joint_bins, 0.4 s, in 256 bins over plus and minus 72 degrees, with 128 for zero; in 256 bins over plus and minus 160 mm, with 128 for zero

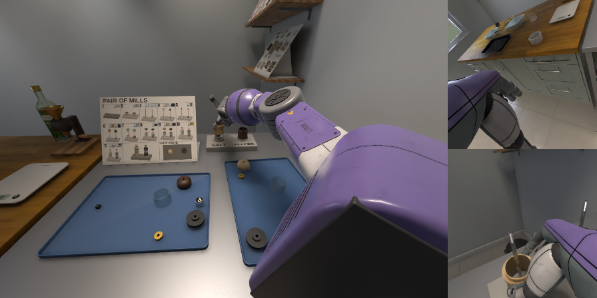R joints -52 124 48 42 75 -35 113, 646 -667 1014, 64 -1 -77, -2 -100 -1, 30, tips 15 16 124, 15 79 125, 7 44 63, -10 43 56. L joints 13 67 66 113 81 -108 1, 328 498 1136, 0 0 -100, -100 0 0, 96, tips 15 12 123, 21 -106 124, 4 -106 125, -13 -107 122. Torso joints 433. Base. Head -52 31. Camera 141 -70 1340, 53 -67 -51, -78 -62 0

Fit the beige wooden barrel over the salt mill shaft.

125 129 127 127 127 131 131 40 128 128 128 128 128 128 128 128 128 128 128 128 128 128 128 128 128 128 128 255 128 128 128 128 128 128 128 128 128 128 128 128 128 128 128 128 128 128
